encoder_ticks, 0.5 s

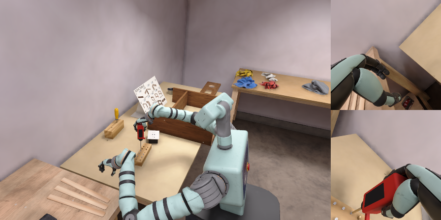R joints 65 56 -32 97 78 -95 73, 638 -235 935, 6 5 -100, 100 0 6, 33, tips -6 18 101, 19 60 105, 7 66 106. L joints 62 44 -35 106 59 -102 85, 623 152 911, 20 -1 -98, -98 -1 -20, 42, tips 13 -12 104, 17 -67 105, 4 -66 105. Torso joints 173. Base. Camera 23 898 1787, 32 -82 -47, -92 -38 4
2790,2685,1680,3155,2930,971,2874,33,-6,18,101,19,60,105,7,66,106,2759,2547,1644,3250,2723,893,3019,42,13,-12,104,17,-67,105,4,-66,105,173,0,0,2048

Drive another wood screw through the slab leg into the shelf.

2786,2682,1678,3154,2922,977,2872,18,1,40,96,18,52,103,6,53,103,2759,2547,1644,3249,2723,894,3018,42,13,-11,104,17,-67,105,4,-67,105,173,0,0,2048
